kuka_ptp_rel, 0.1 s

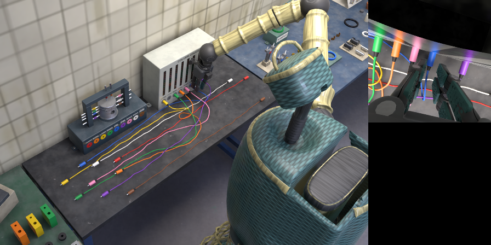R joints 129 47 31 116 -87 -50 60, 697 -305 899, 17 -1 -99, -5 -100 0, 23. Torso joints 643. Base. Camera -266 881 2312, 44 -51 -74, -70 -71 7

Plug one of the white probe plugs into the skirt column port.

PTP_REL {A1 1.66, A2 0.93, A3 -0.78, A4 0.33, A5 0.48, A6 -1.94, A7 5.28}
GRIP(42.5)
